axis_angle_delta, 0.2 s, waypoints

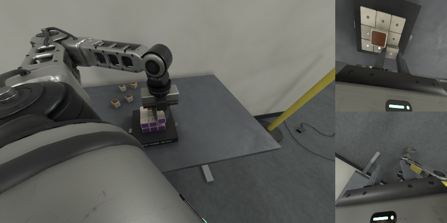R 339 -325 1011, 0 0 -100, -94 -34 0, 51. L 273 274 924, 2 2 -100, 83 -56 0, 30. Base. Head 46 47. Camera 96 57 1247, 48 49 -73, 72 -70 0

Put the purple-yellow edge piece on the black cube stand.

right position: 0.0 0.0 0.0
left position: -0.1 0.2 -0.7; rotation: 0.04 -0.80 -0.60 0.1; gripper: 2.0
